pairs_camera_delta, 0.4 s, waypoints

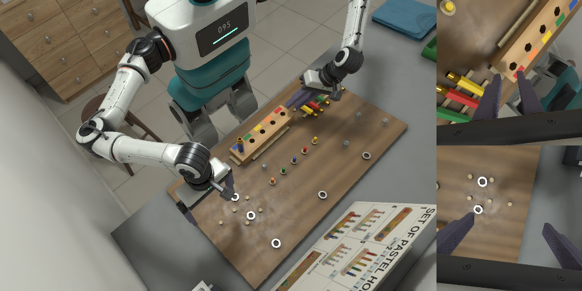R -18 165 844, 14 52 84, -74 62 -27, 128. L 271 -146 1076, -41 38 83, -91 -9 -40, 29. Base. Camera 970, -14 -52 -84

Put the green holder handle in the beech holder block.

R: position x=+0 y=+0 z=+0 | L: position x=+92 y=-55 z=+37 rotation rx=+32.8 ry=-4.1 rz=-24.8 | base forward=+0 left=+0 turn_left=+0.0
